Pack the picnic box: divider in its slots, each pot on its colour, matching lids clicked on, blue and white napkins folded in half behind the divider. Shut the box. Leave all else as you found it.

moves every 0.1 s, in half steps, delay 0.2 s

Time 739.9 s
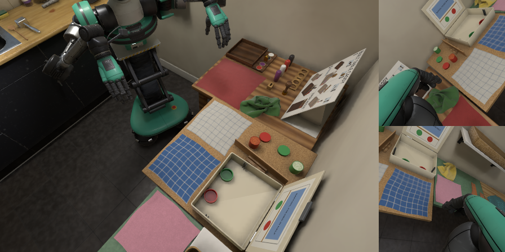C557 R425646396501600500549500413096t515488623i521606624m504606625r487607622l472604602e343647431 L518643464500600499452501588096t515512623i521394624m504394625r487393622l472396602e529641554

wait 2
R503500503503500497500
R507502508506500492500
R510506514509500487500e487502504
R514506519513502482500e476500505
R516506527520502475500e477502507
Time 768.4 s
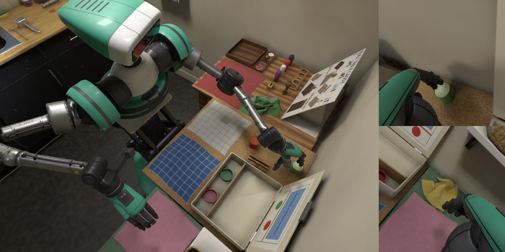C557 R447679290500600500576500435096t515488623i521606624m504606625r487607622l472604602e346615322 L592705335507597478404500472092t515507624i524399626m507400625r490460566l479461559e534668418

L521506508497490497500
hold
hold
L498500499500500500500
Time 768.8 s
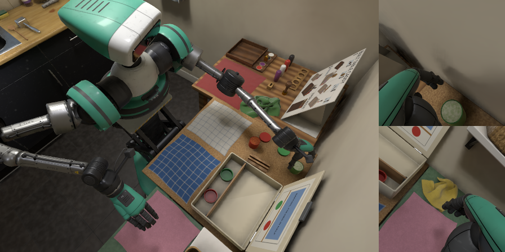C557 R447679290500600500576500435096t515488623i521606624m504606625r487607622l472604602e346615322 L603708338511596475409500458092t515507624i524399626m507400625r490460566l479461559e534666416

hold
L501514498t500495500i500505500m500506500
L505536496t500489500i500511500m500512500
L508552498t500489500i500511500m500512500
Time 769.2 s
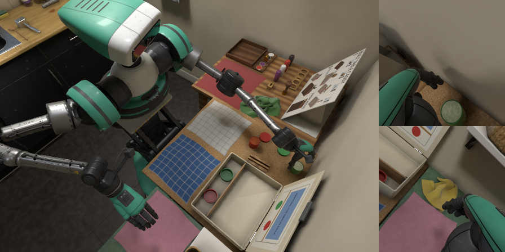C557 R447679290500600500576500435096t515488623i521606624m504606625r487607622l472604602e346615322 L603708338511596475409500458092t515507624i524400626m507400625r490460566l479461559e533666415

L506550498t500490499i500510499m500512500
L502540499t500489500i500510500m500512500
L500526500t500488500i500511500m500512500
L498514501t500488500i500512500m500512500
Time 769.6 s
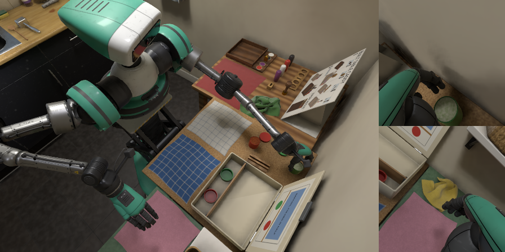C557 R447679290500600500576500435096t515488623i521606624m504606625r487607622l472604602e346615322 L604718337511596475409500458065t515494624i523413625m507414625r490460566l479461559e531668412

Lt500490500i500512500m500511500
Lt500491500i500505500m499500500
Lt500501500i500501500m500501500
Lt501492498i500503499m500504498r500500499l500500499
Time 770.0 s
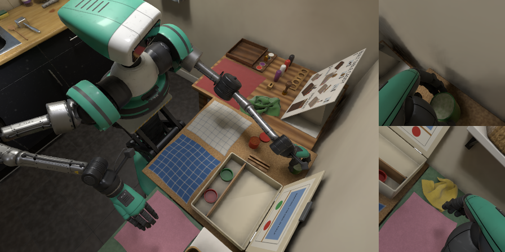C557 R447679290500600500576500435096t515488623i521606624m504606625r487607622l472604602e346615322 L604720337511596475409500458043t515484625i524426626m507426626r490460566l479461559e530669412

L500498500t501485497i499508498m500510497r500500497l500500497
L501486502t502478496i499510498m499512497
L499464502r500500497l501499497
L495440504500502500500t501478495i499511498m500512497r500500497l501499498
L489422505500504500500l501499498e522482525
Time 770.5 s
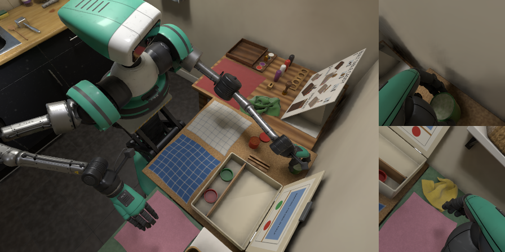C557 R447679290500600500576500435096t515488623i521606624m504606625r487607622l472604602e346615322 L604719338511596475409500458041t515482624i524427625m506426625r490460563l479461557e531669413

L481422506500514500500r500500497l500500498
L470440503500528500500
L456464498501544502500r500499497l500500498
L447484497501556502500
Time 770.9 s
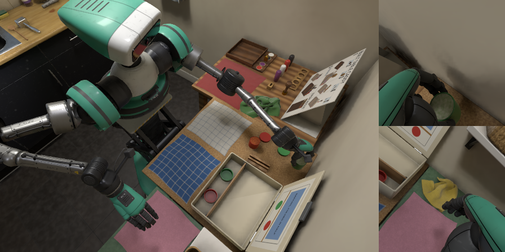C557 R447679290500600500576500435096t515488623i521606624m504606625r487607622l472604602e346615321 L601704338510596475407500464041t515482624i524427625m507426625r490460560l479460554e535667421

L442494494501564502500
L438498495499566502500r500499498l500499499
L438498493498568501500e508508558
L438498493498568501500e508502550
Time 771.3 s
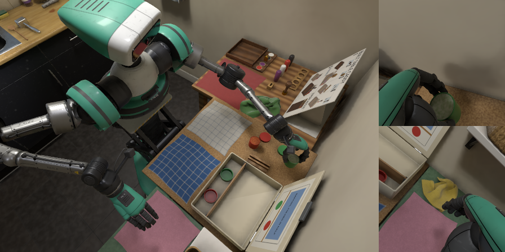C557 R447679290500600500576500435096t515488623i521606624m504606625r487607622l472604602e346615321 L589701337499596474400500504041t515482624i524427625m507426625r490459558l479460552e538671433

L440498493501568502500e505500540
L440498493501566502500r500499499l500499499e505500530
L440498493499566502500e502498522
L437498491499568502500
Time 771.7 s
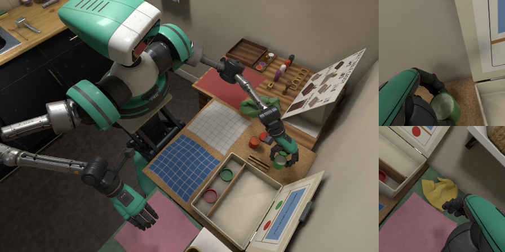C557 R447679290500600500576500435096t515488623i521606624m504606625r487607622l472604602e346615322 L576700336487597477413500549041t515482624i524427625m507426625r490458557l478459552e539671442

L437496491499568502500
L437498491499566502500
L439496491499566502500
L439496491498566501500
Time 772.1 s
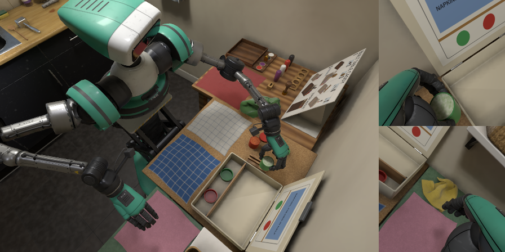C557 R447679290500600500576500435096t515488623i521606624m504606625r487607622l472604602e346615321 L563700335478596486445499583041t515482624i524427625m507426625r490457556l478458551e539671443

L438496489498566501500
L437498489501566502500
L435496490501568502500
L437496491501566502500
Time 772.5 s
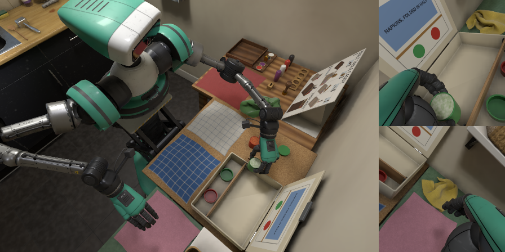C557 R447679290500600500576500435096t515488623i521606624m504606625r487607622l472604602e346615321 L548700333473596499495500600041t515482624i524427625m507426625r490457556l478458551e538671437

L439500491499564502500
L439510491499562502500
L441524492500558500500
L446536493500554500500
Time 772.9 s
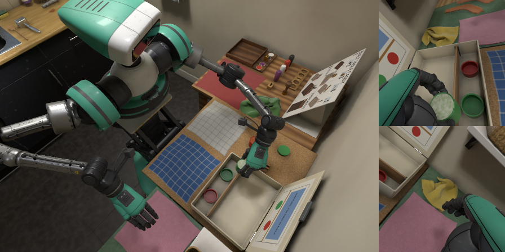C557 R447679290500600500576500435096t515488623i521606624m504606625r487607622l472604602e346615321 L537700332474596510535500594041t515482624i524427625m507426625r490457556l478458551e536670426

L461534495500540500500
L480518497500520500500
L496504501
hold
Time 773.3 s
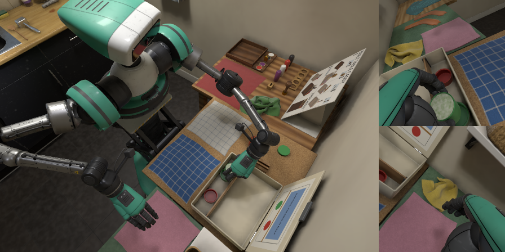C557 R447679290500600500576500435096t515488623i521606624m504606625r487607622l472604602e346615321 L527706331479596518564500577041t515482624i524427625m507426625r490457556l478458551e532671418

hold
hold
L496512501499500498500
L493526504499500496500
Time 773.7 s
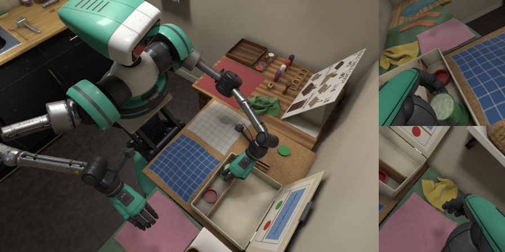C557 R447679290500600500576500435096t515488623i521606624m504606625r487607622l472604602e346615321 L527707331479596518565500576041t515482624i524427625m507426625r490457556l478458551e533671418

L493532504e501510512
L497528503
L498526501498500499500
L498524501
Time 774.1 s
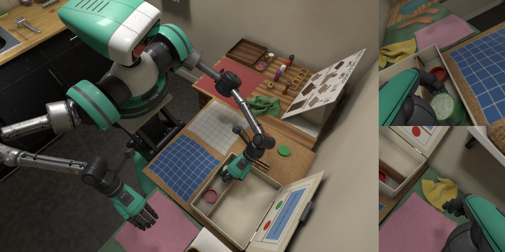C557 R447679290500600500576500435096t515488623i521606624m504606625r487607622l472604602e346615322 L526712332481597517565499576041t515482624i524427625m507426625r490457556l478458551e532673420

L498522501
L500522500
L500524500
L500522500
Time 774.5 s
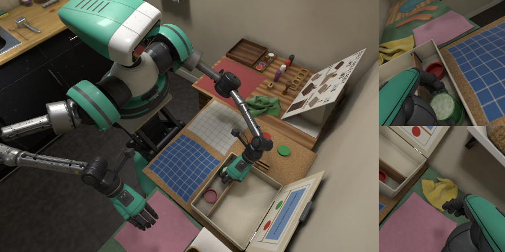C557 R447679290500600500576500435096t515488623i521606624m504606625r487607622l472604602e346615322 L526718332481597516565499576041t515482624i524427625m507426625r490457556l478458551e531675420

hold
L501510502
hold
hold
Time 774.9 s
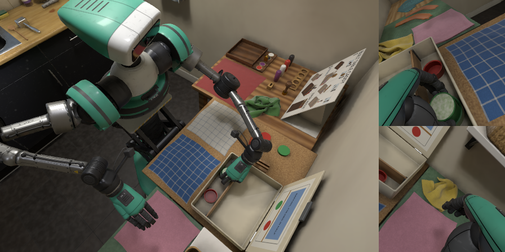C557 R447679290500600500576500435096t515488623i521606624m504606625r487607622l472604602e346615322 L526719331481597516565500576041t515483624i524428625m507426625r490457556l478458551e531675420

Lt501489499i499505499m500506499
Lt499500500i500501500m500501500
L501508502t500501500i500499500m500499500
L501504502t500501500i500498500m500498500
L501492502t500501500i500497500m500497500
L502474501t500502500i500497500m500497500
L506448505t500507500i500490500m500492500r500500503l500502503
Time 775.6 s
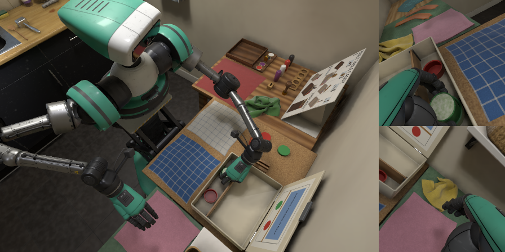C557 R447679290500600500576500435096t515488623i521606624m504606625r487607622l472604602e346615322 L526719331482597516565500576046t515486624i524425625m507424625r490457556l478458551e531675420

L510434512499502498500t500512500i500486500m500487500r500501503l500501503
L525438530497504497500t500516500i499482500m499483500r500502507l501502506
L542454546494506495500t500515500i499483500m499483500r500501504l500500504
L560474562492508494500r500501503
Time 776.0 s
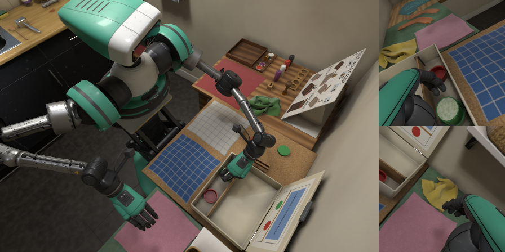C557 R447679290500600500576500435096t515488623i521606624m504606625r487607622l472604602e346615322 L530706336484598515566499575076t515499625i524408626m507408625r490459561l478460555e534672423

L569490574490508493500t500505500m500494500r500500502l500500502e523490566
L573498581489510491500i500499500
L573500581491510490500r500500502
L573504579491510490500r500500502l501500501
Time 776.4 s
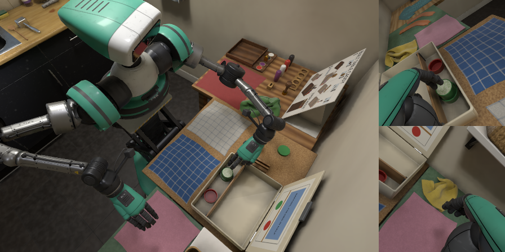C557 R447679290500600500576500435096t515488623i521606624m504606625r487607622l472604602e346615322 L544704350491599508571501571092t515507624i523400625m506400625r490459563l478460558e539670436

L574506576491510490500
L572516575491510490500r500500502
L566522568491508490500l500501501
L540518545
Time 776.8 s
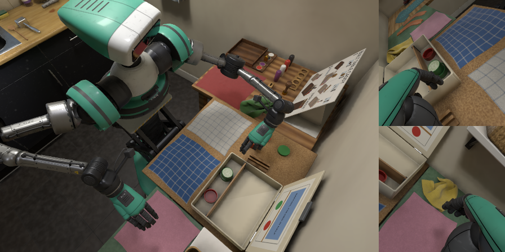C557 R447679290500600500576500435096t515488623i521606624m504606625r487607622l472604602e346615322 L558706364497600502575501566092t515507624i523400625m506400625r490459565l479460559e540669448

L515506516499502498500
hold
hold
hold
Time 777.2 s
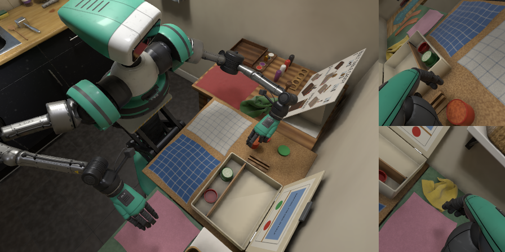C557 R447679290500600500576500435096t515488623i521606624m504606625r487607622l472604602e346615322 L563708370500600500576500565092t515507624i523400625m506400625r490459566l479461559e540669452

hold
L499524504t500495500i500505500m500505500
L500548506t500489500i500511500m500511500
L500556506t500489500i500511500m500512500
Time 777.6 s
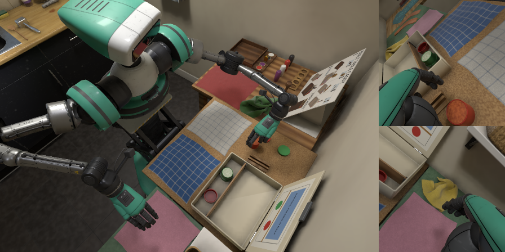C557 R447679290500600500576500435096t515488623i521606624m504606625r487607622l472604602e346615322 L563710370500600500576500565090t515506625i523401626m506401625r490459566l479461559e540669452

L501546502t500490500i500511500m500512500
L501532502t500490500i500511500m500512500
L500518500t500489500i500511500m500512500
L498508501t500490500i500511500m500512500
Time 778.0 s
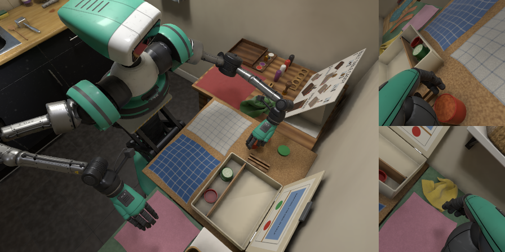C557 R447679290500600500576500435096t515488623i521606624m504606625r487607622l472604602e346615322 L563720370500600500576500565062t515493625i523416626m506416625r490459566l479461559e538673452

Lt500491500i500512500m500512500
Lt500491500i500505500m500505500
Lt500501500m500501500
Lt500492498i500503499m500503498r500500499l500500499
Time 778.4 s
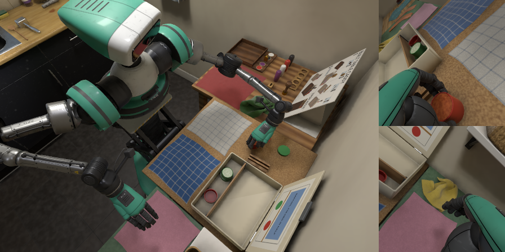C557 R447679290500600500576500435096t515488623i521606624m504606625r487607622l472604602e346615322 L563721371500600500576500565044t515485625i524426626m506426626r490459566l479461559e538673452

L500494500t501484497i499508498m500508497r500500497l501500497
L500478500t501478495i499511497m500511496e507488504
L500456500r500500497
L499432496t502477496i499512498m500512497r500500497l501500498
L493418490l501500498
L476426474500498500500r500500497l500500498
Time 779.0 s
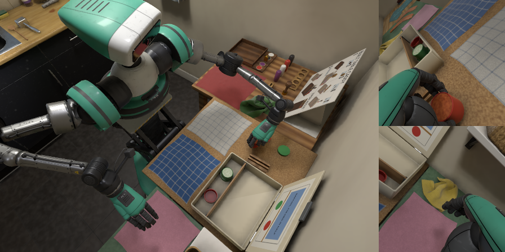C557 R447679290500600500576500435096t515488623i521606624m504606625r487607622l472604602e346615322 L563715371500600500576500565041t515483624i524428625m506428625r491460563l479461557e540670453

L458448454500496500500t502477495r499500497l500500498
L439472432500496500500
L429490419500494500500r500499497l500499498
L423496414500494500500e494508450
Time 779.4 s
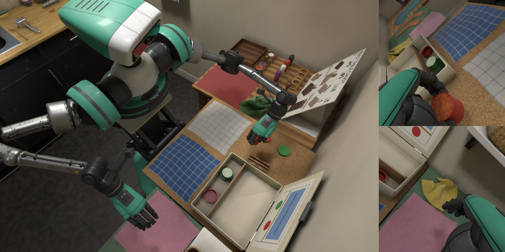C557 R447679290500600500576500435096t515488623i521606624m504606625r487607622l472604602e346615322 L557702364500600500575500566040t515484625i524428626m507428625r490460559l479461554e540669448

L421496413498494501500e493506446
L421494413498492501500r499499499l500499499
L421496415500492500500
L423496414500494500500
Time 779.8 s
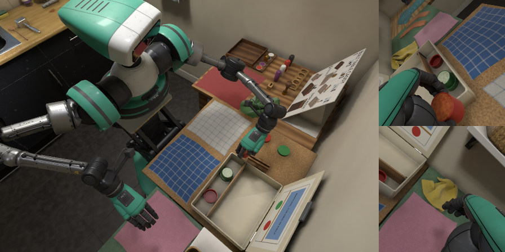C557 R447679290500600500576500435096t515488623i521606624m504606625r487607622l472604602e346615322 L541701346500600500572500569040t515483625i524428626m507428625r491459557l479460552e539670437

L423496414498494501500r500499499l500499499
L421496413498494501500
L421498415498492499500
L428506423
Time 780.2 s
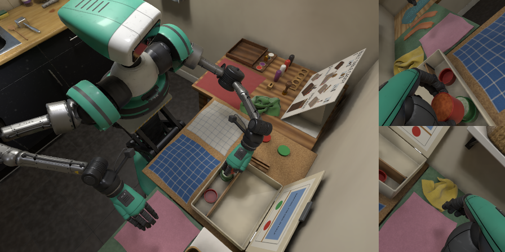C557 R447679290500600500576500435096t515488623i521606624m504606625r487607622l472604602e346615322 L525700328500600500569500573040t515483625i524428626m507428625r490458556l478459551e534671422

L439514432498494501500e469494444
L450530444498494501500e473498456
L463540459e474506468
L479530479t503477495i498512497r500499500
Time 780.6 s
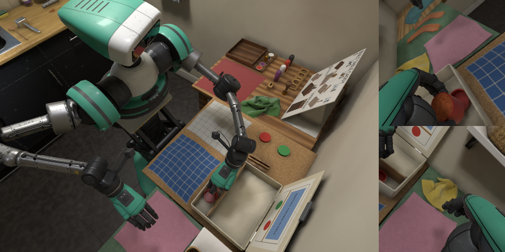C557 R447679290500600500576500435096t515488623i521606624m504606625r487607622l472604602e346615321 L511702312500600500566500576040t515483624i524428626m507428625r490458556l478458551e528670409

L494510493
hold
hold
hold
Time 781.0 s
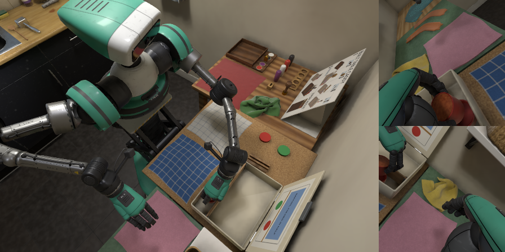C557 R447679290500600500576500435096t515488623i521606624m504606625r487607622l472604602e346615321 L507707308500600500565500576040t516484625i524428626m507428625r490457556l478458551e525671407

hold
L499514502502500499500
L497530505
L497536505
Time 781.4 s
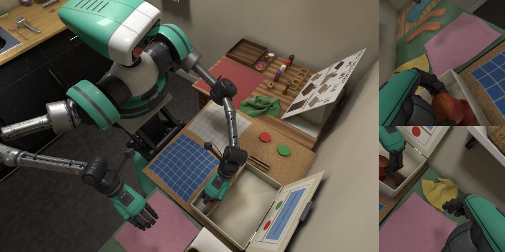C557 R447679290500600500576500435096t515488623i521606624m504606625r487607622l472604602e346615321 L507708308500600500565500576040t516484625i524428626m507428625r490457556l478458551e525671407

L499530504
L501528502
L501526502
L498526501
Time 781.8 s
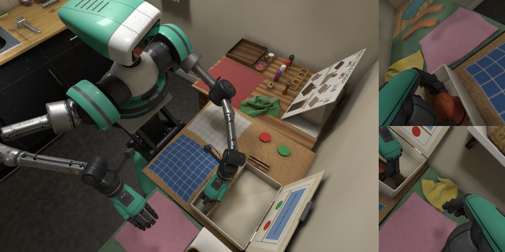C557 R447679290500600500576500435096t515488623i521606624m504606625r487607622l472604602e346615321 L507715309500600501565500576040t516483625i524428626m507428625r490457556l478458551e524674408

L500526500
L500516500
hold
hold
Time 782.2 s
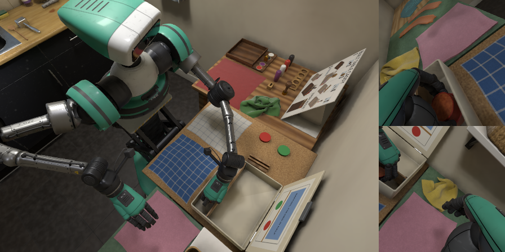C557 R447679290500600500576500435096t515488623i521606624m504606625r487607622l472604602e346615321 L507719309500600500565500576040t516484625i524428625m507429625r490457556l478458551e523676408

L501504502502500499500t501477496
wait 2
Lt501483497i499508498m500508498
Lt500494499i500503499m500503499
L502502501t500501500i500499500m500499500
L502498501t500501500i500499500m500499500
L501488502t500502500i500498500m500498500
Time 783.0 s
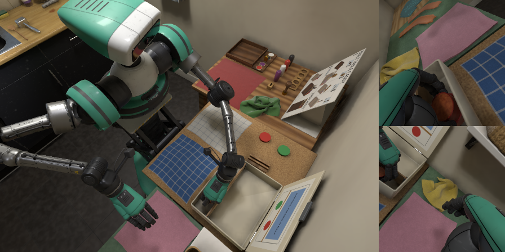C557 R447679290500600500576500435096t515488623i521606624m504606625r487607622l472604602e346615321 L507719309500600501565499576042t516485624i524427625m506428625r490457556l478458551e523676408

L501472502t500502500i500498500m500498500
L506450505t500505500i500493500m500493500r500501501l500501501
L513434511500498500500t500509500i500489500m500488500r500500503
L529436529t499513500i500484500m500484500r500502506l501502505
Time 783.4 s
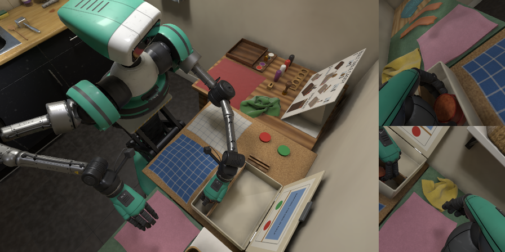C557 R447679290500600500576500435096t515488623i521606624m504606625r487607622l472604602e346615321 L507714309500600501565499576049t516488625i524424625m506424625r490457556l478458551e524674408

L547450549501496502500t499515500i499484500m500482500r500501503l501501504
L566472564501496502500t500515500i499486501m500482500r500503504l501502504
L577488573500494500500t500512499i499489500m500486500r500501505l501502503e538498572
L582498580500494500500t500506499e535500579
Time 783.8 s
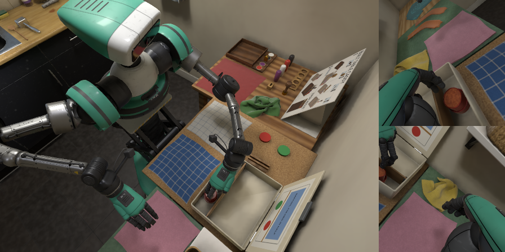C557 R447679290500600500576500435096t515488623i521606624m504606625r487607622l472604602e346615321 L516704318500600500563500578086t515504625i524404626m507403626r490459561l479460555e531672417

L582498580500494500500i500496499r500500502l500500502e529500577
L582502580r500500501e523498572
L582500580502496501500
L582500580502494501500l500499501
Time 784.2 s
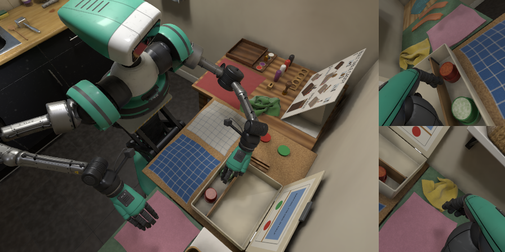C557 R447679290500600500576500435096t515488623i521606624m504606625r487607622l472604602e346615322 L533703334500600500560500580096t515510624i523397625m507396626r490460565l479462558e537672433

L582500580500494500500
L582502580500494500500
L582502580502494499500
L584500580502494499500
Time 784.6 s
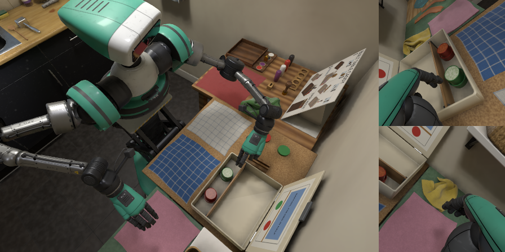C557 R447679290500600500576500435096t515488623i521606624m504606625r487607622l472604602e346615322 L552704353500600500556500583096t515510624i523396625m507396626r490460566l479461559e539671447

L584500580500494500500
L581506579500494500500
L576512576502494499500
L568532568502496499500e500490527
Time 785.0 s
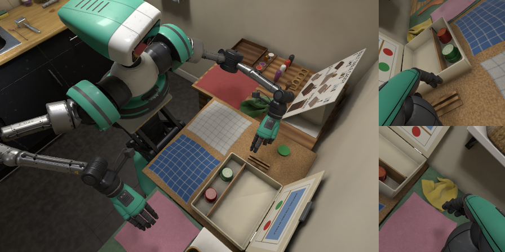C557 R447679290500600500576500435096t515488623i521606624m504606625r487607622l472604602e346615322 L567704368500600499553500585096t515510624i523396625m507396626r490460566l479461559e540668457

L558548558502496499500
L535540534
L512516513
L500500500
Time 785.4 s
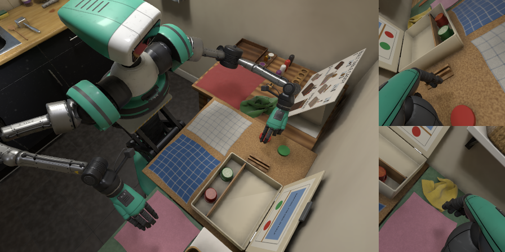C557 R447679290500600500576500435096t515488623i521606624m504606625r487607622l472604602e346615322 L579712379500600500550500586096t515510624i523396625m507396626r490460566l479461559e539668461

hold
hold
hold
L501526502t500492501i500505501m500505500
